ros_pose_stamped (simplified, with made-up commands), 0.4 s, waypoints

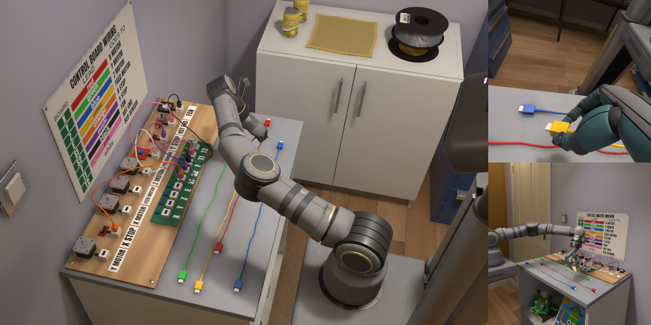R 372 -399 952, 3 -46 -89, -86 44 -26, 5, tips 13 28 105, 13 53 106, 5 37 55. Base. Camera 161 612 1960, 16 -66 -74, -97 -24 0
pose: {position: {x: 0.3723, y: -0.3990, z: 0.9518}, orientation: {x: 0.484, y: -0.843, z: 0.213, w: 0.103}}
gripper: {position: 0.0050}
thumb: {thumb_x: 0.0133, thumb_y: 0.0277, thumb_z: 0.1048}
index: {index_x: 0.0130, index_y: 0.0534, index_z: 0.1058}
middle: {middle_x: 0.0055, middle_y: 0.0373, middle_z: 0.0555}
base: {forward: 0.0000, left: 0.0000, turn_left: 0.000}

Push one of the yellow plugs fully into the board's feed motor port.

pose: {position: {x: 0.3566, y: -0.3813, z: 0.9845}, orientation: {x: 0.369, y: -0.917, z: 0.153, w: -0.015}}
gripper: {position: 0.0000}
thumb: {thumb_x: 0.0134, thumb_y: 0.0336, thumb_z: 0.1030}
index: {index_x: 0.0130, index_y: 0.0484, index_z: 0.1038}
middle: {middle_x: 0.0055, middle_y: 0.0373, middle_z: 0.0549}
base: {forward: 0.0000, left: 0.0001, turn_left: 0.000}
